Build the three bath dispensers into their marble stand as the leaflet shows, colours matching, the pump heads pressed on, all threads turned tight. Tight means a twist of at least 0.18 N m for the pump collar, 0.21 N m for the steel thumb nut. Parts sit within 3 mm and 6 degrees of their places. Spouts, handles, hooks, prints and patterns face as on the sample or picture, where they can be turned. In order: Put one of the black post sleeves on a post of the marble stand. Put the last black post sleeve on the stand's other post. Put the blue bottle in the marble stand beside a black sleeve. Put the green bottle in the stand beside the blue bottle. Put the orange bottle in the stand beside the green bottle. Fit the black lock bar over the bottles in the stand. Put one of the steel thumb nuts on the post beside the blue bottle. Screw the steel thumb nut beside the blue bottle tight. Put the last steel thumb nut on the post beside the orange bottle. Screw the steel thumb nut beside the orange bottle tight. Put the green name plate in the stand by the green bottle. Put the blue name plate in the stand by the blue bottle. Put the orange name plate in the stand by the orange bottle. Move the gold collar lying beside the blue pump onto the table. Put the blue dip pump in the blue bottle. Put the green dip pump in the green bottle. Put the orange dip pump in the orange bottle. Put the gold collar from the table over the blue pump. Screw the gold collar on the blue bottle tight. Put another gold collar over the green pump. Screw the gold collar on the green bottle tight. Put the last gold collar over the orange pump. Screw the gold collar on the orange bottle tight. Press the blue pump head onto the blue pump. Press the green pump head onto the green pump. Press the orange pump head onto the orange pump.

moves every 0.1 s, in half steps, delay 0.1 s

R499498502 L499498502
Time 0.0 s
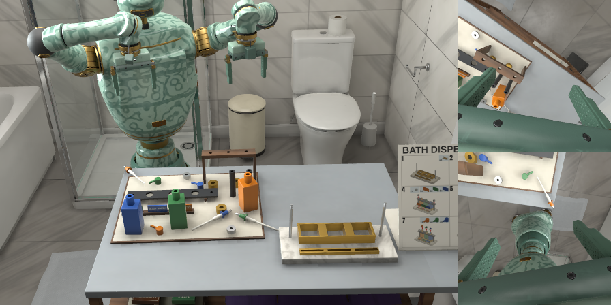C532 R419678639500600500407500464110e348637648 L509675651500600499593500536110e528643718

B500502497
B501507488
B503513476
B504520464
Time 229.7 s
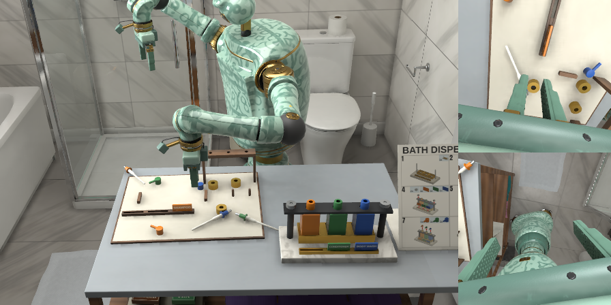C532 R418681705500600500460500592110e424638776 L465726576501600501498499600021e536683579

L464562513
L484550506
L495538504
L499524502
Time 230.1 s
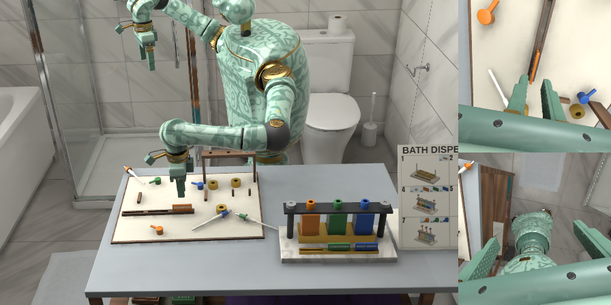C532 R418681705500600500460500592110e424638776 L455739579500600501497499600021e528689580

L502512501
hold
L502498501
hold
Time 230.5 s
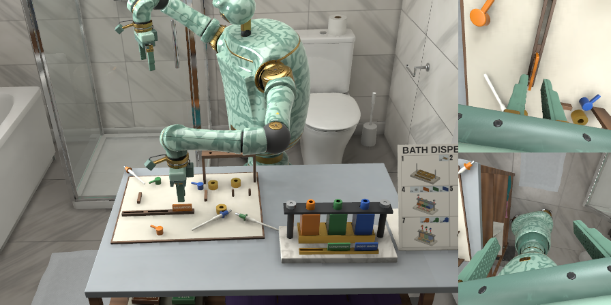C532 R418681705500600500460500592110e424638776 L455742580500600501498499600021e528690580

hold
L501510498498500499500
L500522497
L500532497
L500534497
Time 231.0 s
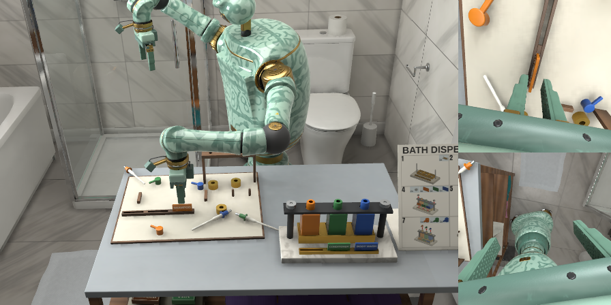C532 R418681705500600500460500592110e424638776 L455744579500600500498500600021e527691580

L501530498
L502518501
L502508501
hold
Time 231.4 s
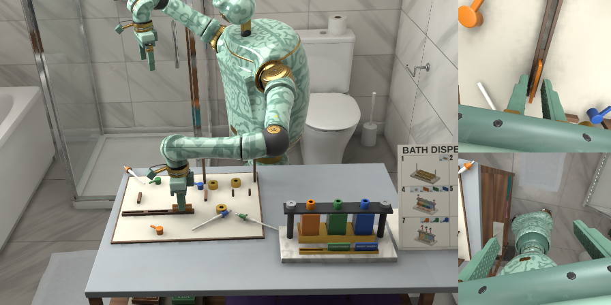C532 R418681705500600500460500592110e424638776 L455750579500600500498500600021e527693581

hold
L500498500500500500479
hold
hold
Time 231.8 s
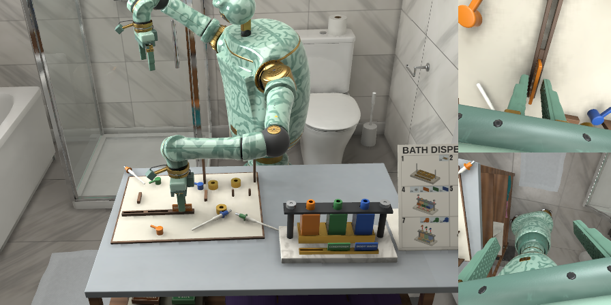C532 R418681705500600500460500592110e424638776 L455751579500600500498500600006e527694581

hold
L502496501
L502484501
L502472501
L500470500
